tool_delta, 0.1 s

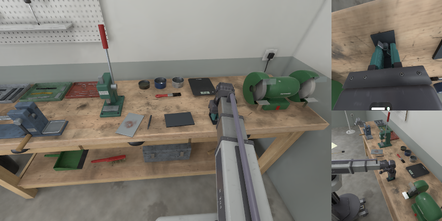R 283 600 598, 0 100 0, -100 0 -7, 20. Base. Camera 626, 0 68 73, 100 0 0

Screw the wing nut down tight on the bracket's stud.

R500500498500500500500 B500500500
